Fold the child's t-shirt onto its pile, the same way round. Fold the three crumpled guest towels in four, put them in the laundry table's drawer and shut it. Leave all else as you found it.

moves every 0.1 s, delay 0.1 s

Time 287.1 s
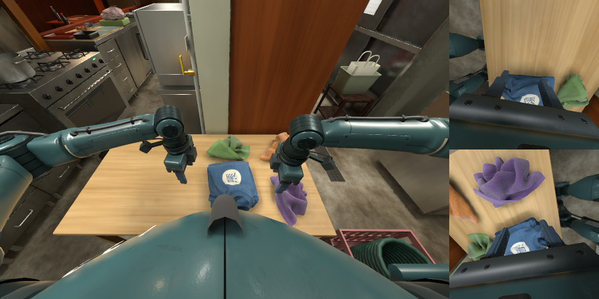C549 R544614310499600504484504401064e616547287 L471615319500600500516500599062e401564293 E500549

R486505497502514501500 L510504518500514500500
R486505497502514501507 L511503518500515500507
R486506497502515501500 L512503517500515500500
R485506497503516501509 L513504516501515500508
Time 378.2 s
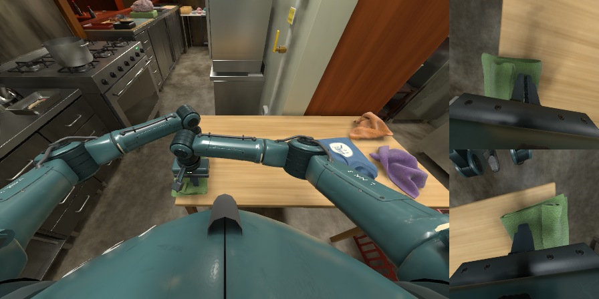C549 R476631316500600501400500500000e550575303 L473631345500600500600500500004e415574297 E500549

hold
R500501500 L500501500
R501502500 L502502500
R503502500 L504502500
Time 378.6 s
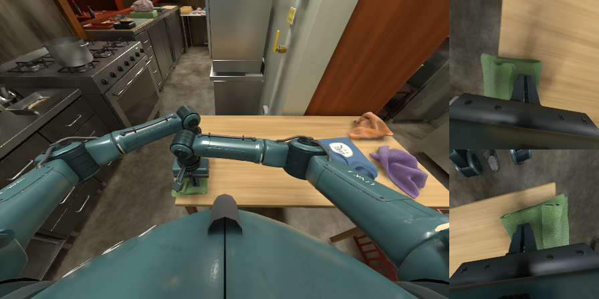C549 R476632316500600501400500500004e550576302 L473632345500600500600500500004e416574297 E500549

R505501500 L506501500
R505501501 L507501500
R505501501 L508501501
R506501501 L508501501
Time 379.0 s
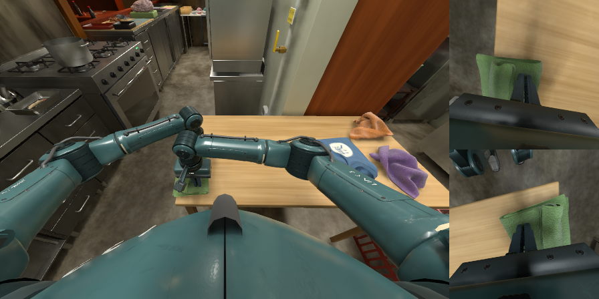C549 R478632317500600501400500500004e552576303 L476633345500600500600500500004e418575298 E500549

R507501501 L508501500
R507501500 L509501500
R507501500 L509501500
R507501501 L509501500
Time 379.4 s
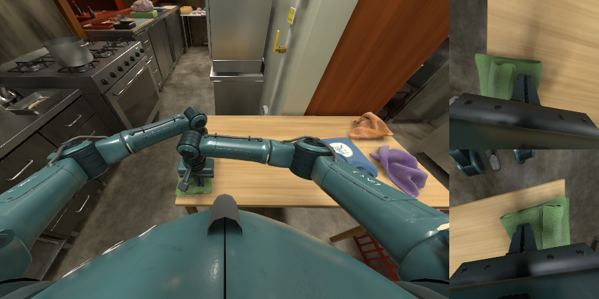C549 R481632317500600501400500500004e555576303 L480633345500600500600500500004e421575299 E500549

R506501501 L509501501
R506501501 L509501501
R506501501 L508501500
R506501500 L509501500
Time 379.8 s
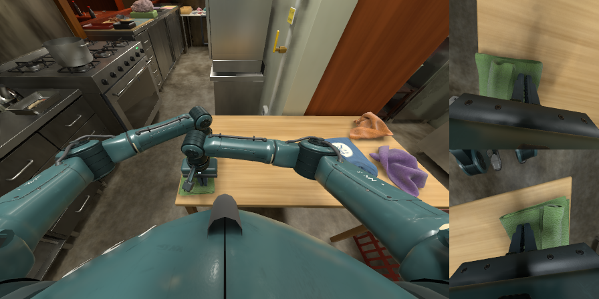C549 R484633317500600501400500500004e558576303 L483633345500600500600500500004e424575300 E500549

R506501500 L508501500
R505501501 L507501501
R504501501 L506501501
R504501500 L505501500
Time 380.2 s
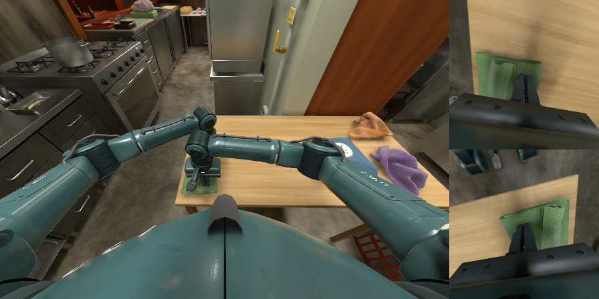C549 R486633317500600501400500500004e560577303 L487633345500600500600500500004e427575301 E500549

hold
hold
hold
R499501500499499500507 L500501500500500500506
R498501500499499501500 L498501500
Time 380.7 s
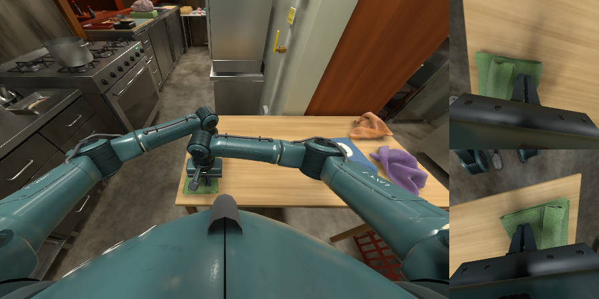C549 R487633317500600501400500500004e560577303 L487633345500600500600500500004e427575301 E500549

R496501500499500502513 L497501500500500501510
R496501500 L496501500
R496501500500500502507 L496501501500500502507
R495500500 L495501501
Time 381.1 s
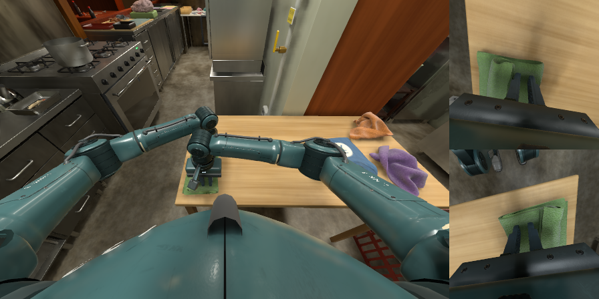C549 R485633317498600499400498500021e560577303 L486633345499600500600501500020e427575301 E500549

R495500501500500502507 L496500500500500502506
R495501501 L495500500
R496501500500500501507 L496501500500500501507
R495500500500500501500 L496501501
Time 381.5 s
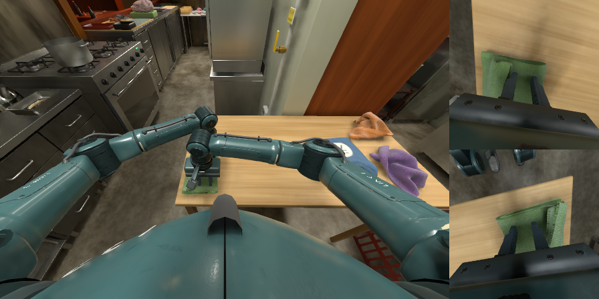C549 R484633317496600499400496499034e559577302 L484633345496600500600504500033e426575301 E500549

R495501500500500501507 L497500500500500501506
R495501500 L496500500
R496501500500500501507 L496501500500500501507
R496500500 L496501500
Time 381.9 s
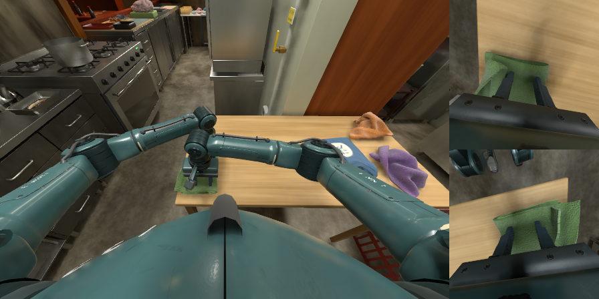C549 R482632317495600499400495499048e558578302 L483633345495600500600505500045e425574301 E500549

R497501501500500500507 L497500500500500500506
R496501501 L496501501
R496500500500500500507 L496501500500500500507
R495500500 L496501500
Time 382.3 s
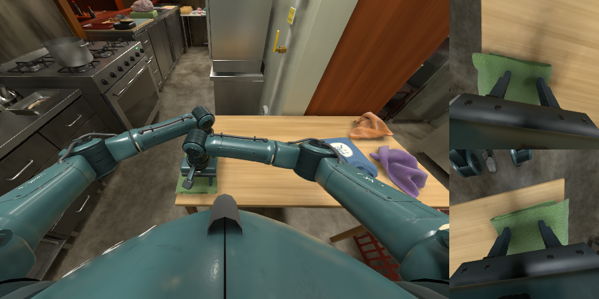C549 R480632317495600499400495499062e556577302 L481633345495600500600505500058e424574300 E500549

R496501501500500500507 L497500500500500500506
R496501500 L497500500
R496501500501500500507 L497501500500500500507
R496500500 L496501500
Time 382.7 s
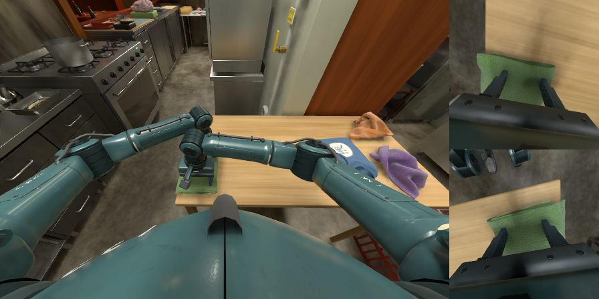C549 R478632317495600499400495499075e554577302 L480632345495600500600505500071e423574300 E500549

R496500500500500500507 L497500500499500500506
R496501500 L496501501
R497501501500500500507 L496501501500500500506
R496501500 L496500500
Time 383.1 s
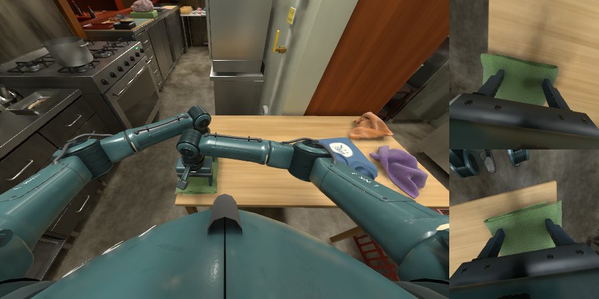C549 R477632317495600500400495499089e553577302 L478632345495600500600505500084e422574299 E500549

R496501500500500500506 L497500500500500500507
R495500500 L496501500
L497501500
R498501500
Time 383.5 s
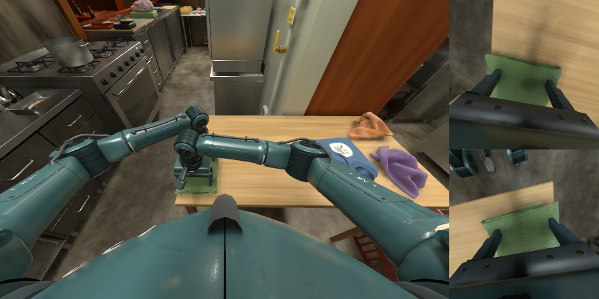C549 R475632317495600500400495499098e551577302 L477632345495600500600505500092e420574299 E500549

hold
hold
hold
R500491500 L499490500
R500480500500500501500 L499479500
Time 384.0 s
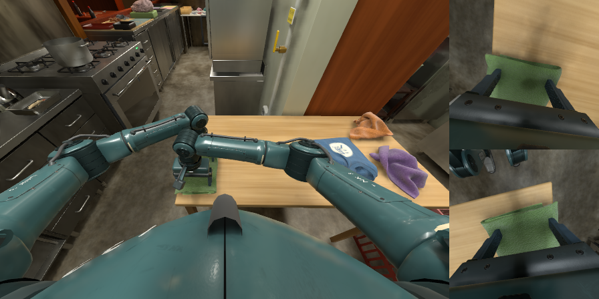C549 R475632317495600500400495499098e551577302 L476632345495600500600505500092e420573299 E500549

R501475500 L500474500
R501475500501500501495 L500475500501499500496
R503476500502496500500 L499476499502494500500
R506477499504491499491 L498477497504490499495
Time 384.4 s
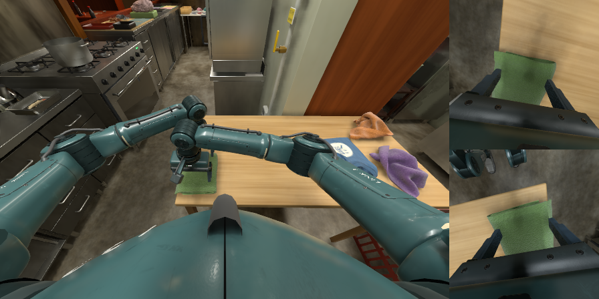C549 R475621317494600501400494498093e552572304 L476621345495600501600505502088e418569300 E500549

R512478497505488499500 L497477495504488498500
R517478496505487499494 L496477493504486497495
R522478496505486498500 L496478491505486497500
R526480495505485498494 L495480489505486497495
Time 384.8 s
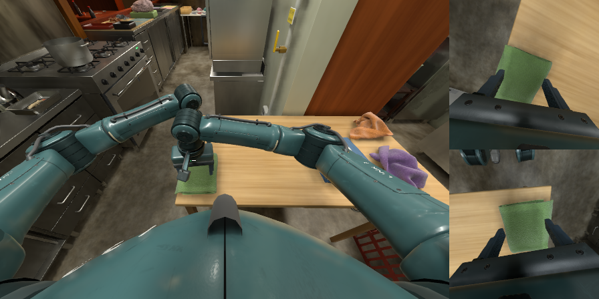C549 R481611316495600507402497480081e559567307 L475610342498600507598501522078e413567298 E500549

R528482495505485499500e529487503 L495482488505485497500
R530484496506485498494e530486502 L495484488505484497496
R528487497505485498500 L496487488505484497500
R525489498505484498497 L496490489504484496496
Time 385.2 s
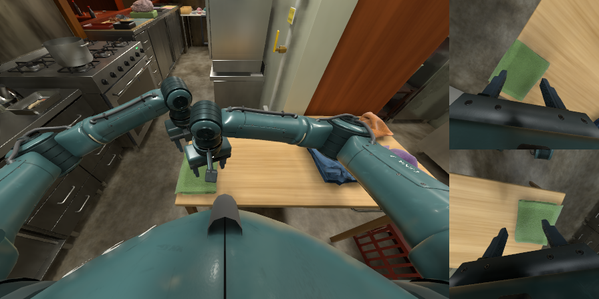C549 R494603314495599515410502457069e572562307 L473602337500599515590493544069e407567296 E500549

R523492499504484497500 L498492490503483495500
R523493501504484496496 L498493490502483495497e491497495
R522494501504483496500 L498494490501483494500e490496495
R521494501504483496497 L498494490501483494497
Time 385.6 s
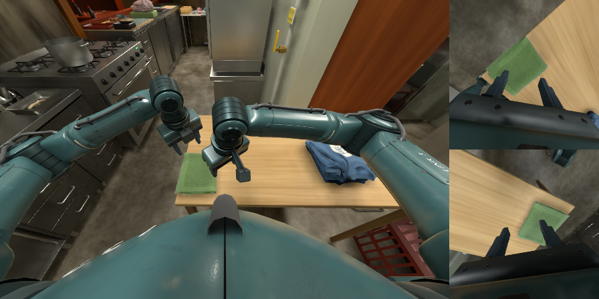C549 R504599314495598521423509436062e582558306 L471599332503598520575485565062e403567293 E500549

R521494501503484495500 L498494490502484494500
R521494501503484495497 L498494490502484495497
R521496502504484496500 L498496490501484495500e492498495
R520496502504484497497 L499496490501484494497e491492496
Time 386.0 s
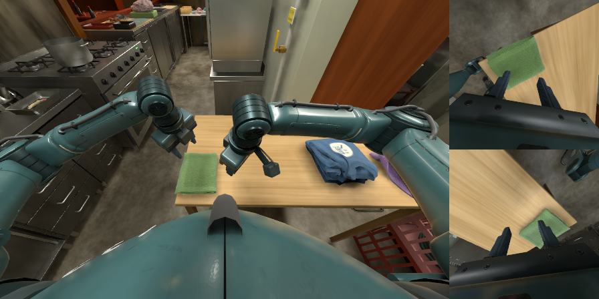C549 R514597314495597525443518420056e592555303 L471596328506597524554477581056e400567291 E500549

R518496502503485496500 L499496491502484495500e492495496
R517497503503486496500 L499497491502485495500
R517498504503486497500 L499498491501486495500
R516498504503486497495 L499498492501486495495
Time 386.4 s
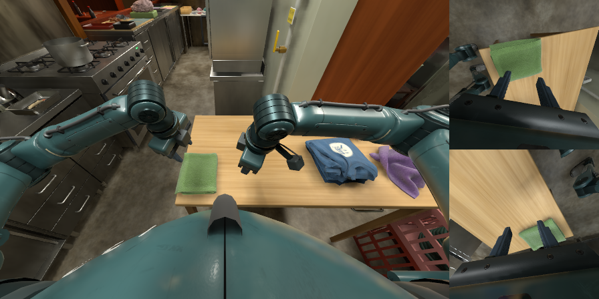C549 R522595315494595529464525410053e601552298 L470595324507596528531471590053e398567289 E500549

R515498504503487497500 L499498493501487496500
R513499503503488497500 L499499493501488496500
R512499503502489497500 L500499493501489496500
R511499504502490498497 L500499494501490496497
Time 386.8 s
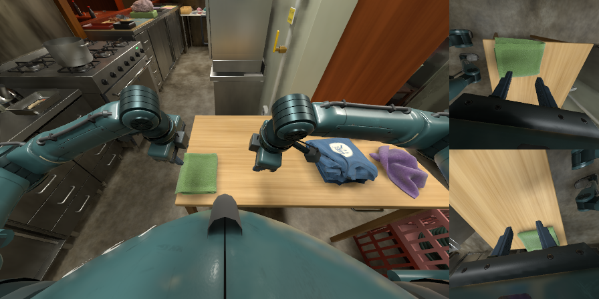C549 R528595317493594532484531406048e608551294 L470594320508594532511467594048e397568287 E500549

R510500504502491498500 L500500495501491497500e498499499
R508500503502493498500 L500500495501492498500e497496500
R505500502501496499500
L500500499500499499500
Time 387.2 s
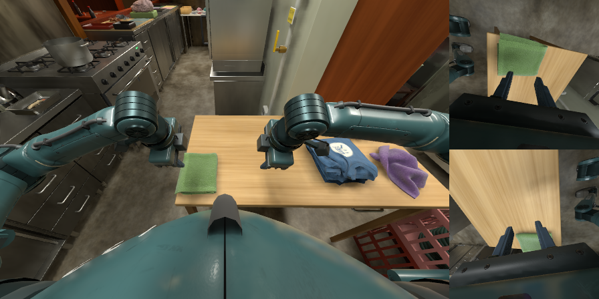C549 R532594318491594534496534406045e612550291 L470594318508594534497466594045e396567287 E500549

hold
hold
R500499500 L500499500
R500495500e499493501 L500495500e500495501
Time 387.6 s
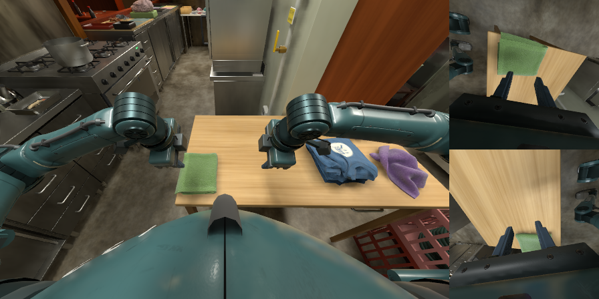C549 R533594318491594534497534406045e612550291 L470594318508594534497466594045e396567287 E500549

R500488500e500486501 L500488500e500488501
R500481500e499482501 L500481500e501482501
R500477500e499479501 L500477500e501479501
R500479500e499480501 L500479500e501480501
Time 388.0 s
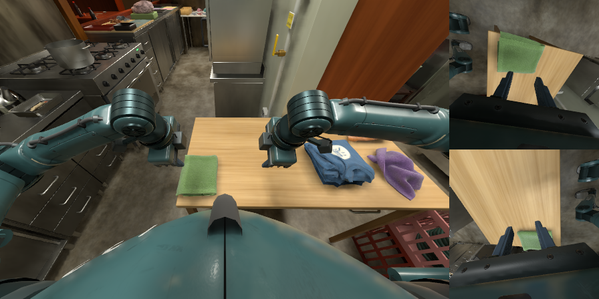C549 R533592318491594534497534406045e612548291 L470592318508594534497466594045e396566287 E500549

R500482500e500483500 L500482500e501483500
R500483500e500483500 L500483500e501483500
R500483500e500482500 L500483500e500482500
R500484500e500483500 L500484500e500483500
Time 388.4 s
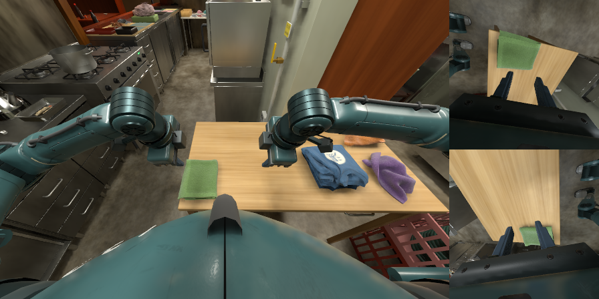C549 R532592318491594534497534406045e612548291 L470592318508594534497466594045e396566287 E500549

R500486500e500485500 L500486500e500484499
R500491500e500488500 L500491500e500487498
Le500494498
hold
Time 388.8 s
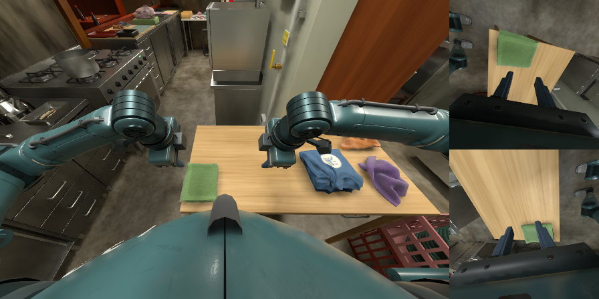C549 R532594318491594534497534406045e612549291 L470594318508594534497466594045e396567287 E500549

hold
hold
hold
L500500500 B500499500
B500497500
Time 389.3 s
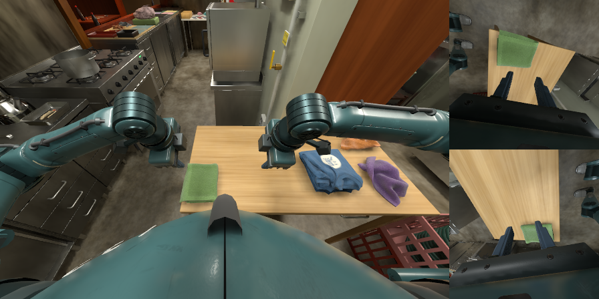C549 R533594318491594534497534406045e612549291 L470594318508594534497466594045e396567287 E500549

B500495500
B501493500
B501491500
B502488500
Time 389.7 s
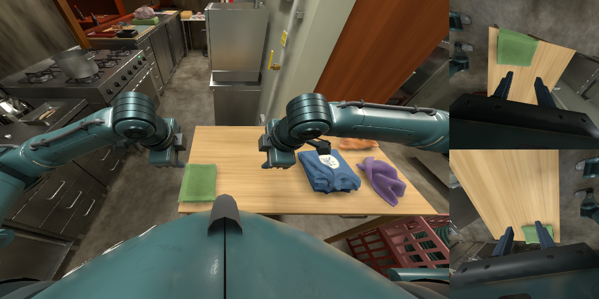C549 R533594318491594534497534406045e612549291 L470594318508594534497466594045e396567287 E500549

B502486500
B502484500
B502482500
B502479500
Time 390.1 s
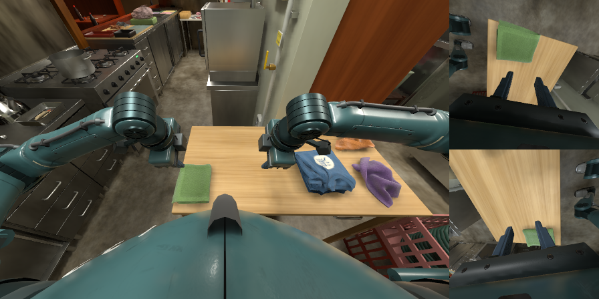C549 R533594318491594534497534406045e612549291 L470594318508594534497466594045e396567287 E500549

B502477500
B503476500
B503474500
B503472500
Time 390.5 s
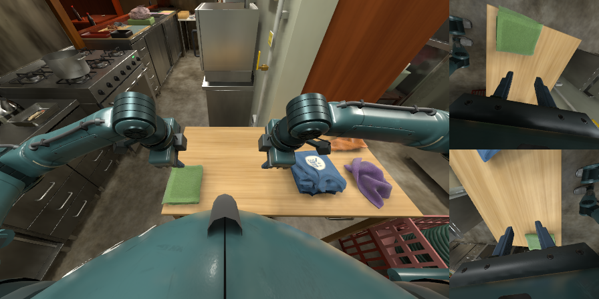C549 R533594318491594534497534406045e612549291 L470594318508594534497466594045e396567287 E500549

B503470500
B503469500
B503468500
B504467499
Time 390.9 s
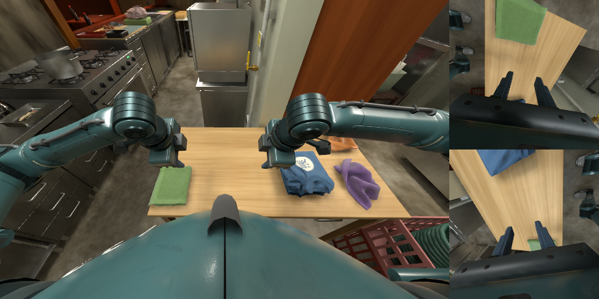C549 R532594318491594534497534406045e612549291 L470594318508594534497466594045e396567287 E500549

B504466499
B504464500
B504463500
B504462500
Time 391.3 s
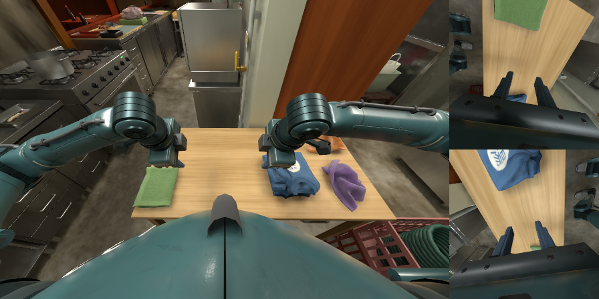C549 R532594318491594534497534406045e612549291 L470594318508594534497466594045e396567287 E500549

B504462500
B505461500
B505461500
B504461500
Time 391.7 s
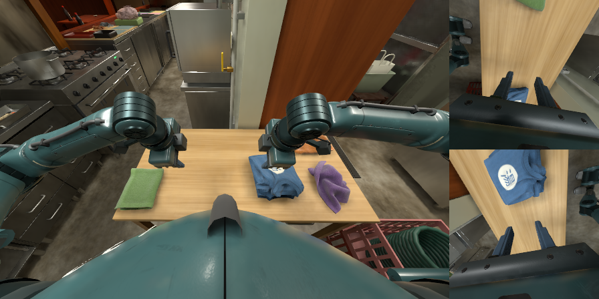C549 R532594318491594534497534406045e612549291 L470594318508594534497466594045e396567287 E500549

B504461500
B504461500
B504461500
B505461500
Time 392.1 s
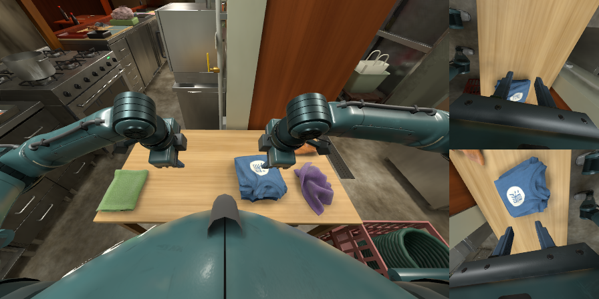C549 R532594318491594534497534406045e612549291 L470594318508594534497466594045e396567287 E500549

B505461500
B504462500
B504463499
B504464499
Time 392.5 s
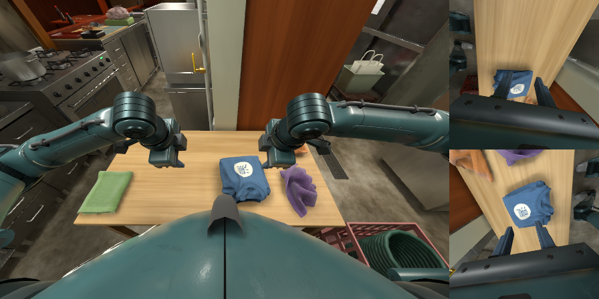C549 R532594318491594534497534406045e612549291 L470594318508594534497466594045e396567287 E500549

B504465500
B504466500
B503468500
B503469500
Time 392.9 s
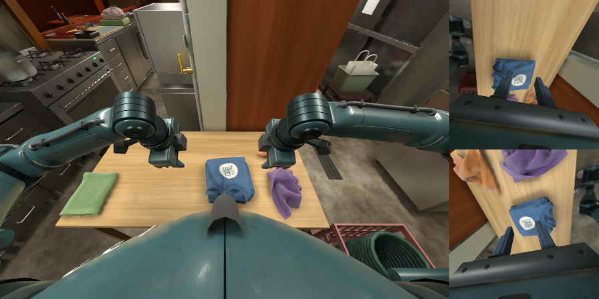C549 R532594318491594534497534406045e611549291 L470594318508594534497466594045e395567287 E500549

B503470500
B503472500
B503474500
B503476500
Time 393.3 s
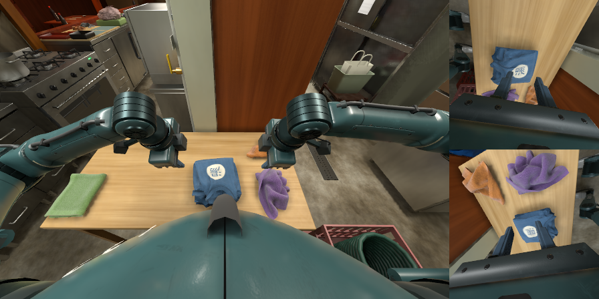C549 R532594318491594534497534406045e611549291 L470594318508594534497466594045e395567287 E500549

B503477500
B502479500
B502482500
B502484500
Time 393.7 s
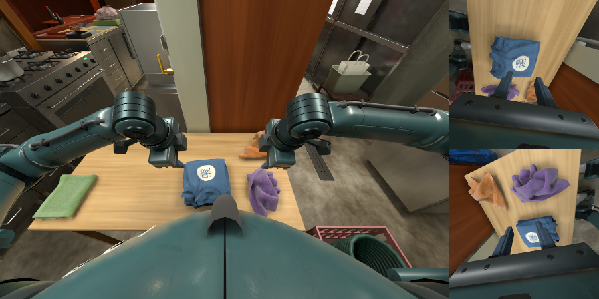C549 R532594318491594534497534406045e611549291 L470594318508594534497466594045e395567287 E500549

B502486500
B501488500
B501490500
B501492500
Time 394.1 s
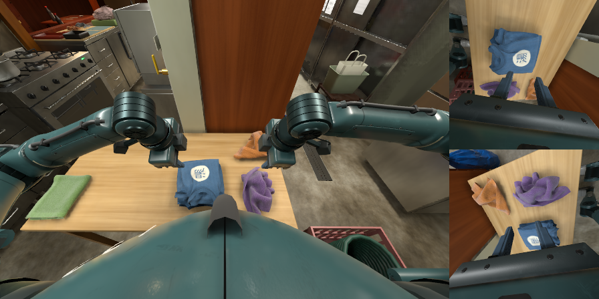C549 R532594318491594534497534406045e611549291 L470594318508594534497466594045e395567287 E500549

B501495500
B500497500
hold
hold
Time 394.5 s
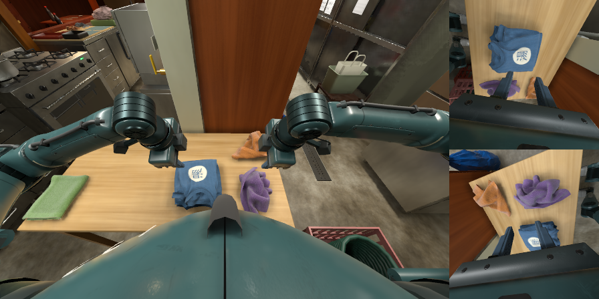C549 R532594318491594534497534406045e612549291 L470594318508594534497466594045e396567287 E500549

hold
hold
R506500506501496501500
R512501511501493502500
R516503514502491503500
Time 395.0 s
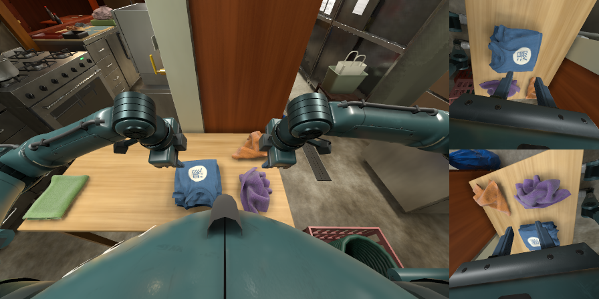C549 R534594320489593534500535406045e615549287 L470594318508594534497466594045e396567287 E500549

R516504516502489503500
R517506518502488503500
R518508520503487504497
R519510521503486505500
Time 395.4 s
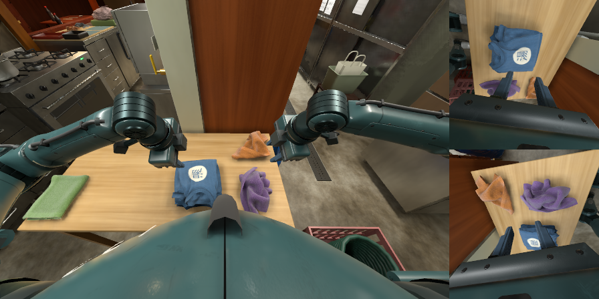C549 R542596328479591534514538409044e623550278 L470594318508594534497466594045e396567287 E500549

R520513521503486504500
R519516521503485504500
R518518521503484505500
R518519522504484505500
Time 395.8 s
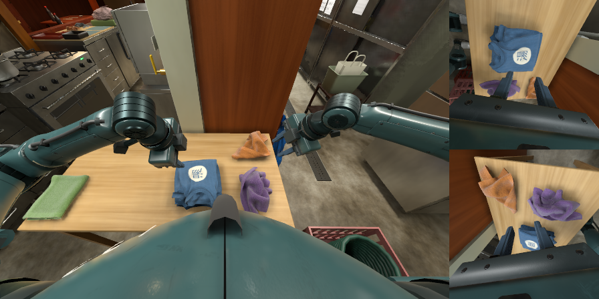C549 R550603337465588532532543415042e627552271 L470594318508594534497466594045e396567287 E500549

R517521522504483505497
R515523522504483504500
R513523522504483504500
R511524521506485504500
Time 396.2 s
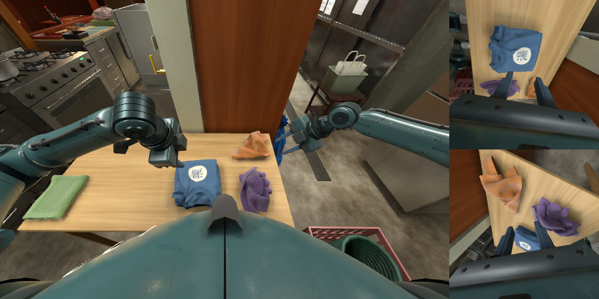C549 R558612347452584526548550428042e626557272 L470594318508594534497466594045e396567287 E500549

R510526520508486503500
R509529518510488502500
R508531517511490502500e490516508
R507533516510490501500
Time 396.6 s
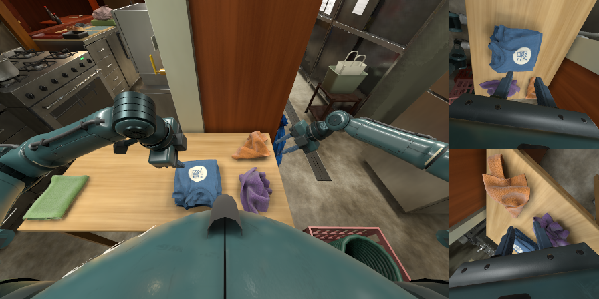C549 R562624356443578525558560445039e621565275 L470594318508594534497466594045e396567287 E500549

R507534516510491501500
R505534514509492501500
R504532512508492501500
R503528511507493501500
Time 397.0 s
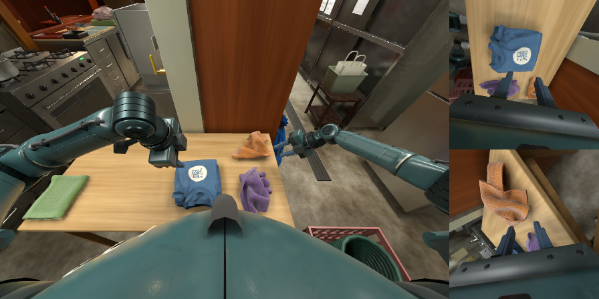C549 R565639362438573527563568462039e613575279 L470594318508594534497466594045e396567287 E500549

R502523509506495500500
R501514505504497500500
hold
hold
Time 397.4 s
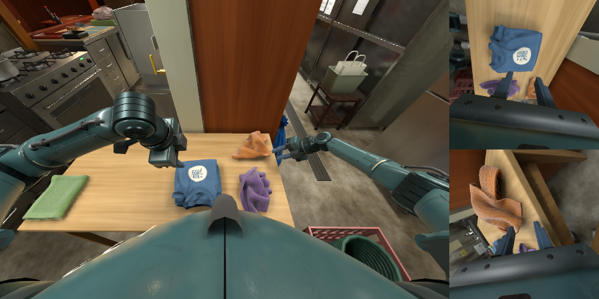C549 R565648365435570528565571472039e608580281 L470594318508594534497466594045e396567287 E500549

hold
hold
R500499500
Re504501500 L500499500e501502502
Re505503499 Le502505503
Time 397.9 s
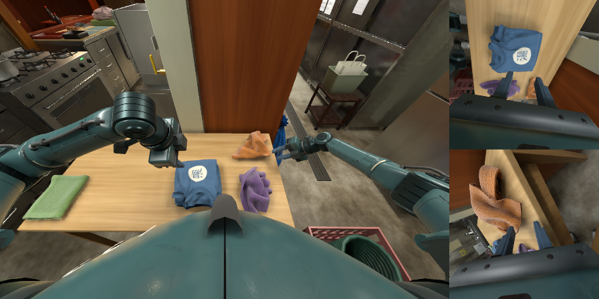C549 R565647365435571528565571472039e609580281 L470594318508594534497466594045e396567287 E500549

Re506505498 Le502506504
Re507507498 Le502507505
Re508508498 Le503509506
Re508509498 Le503509506
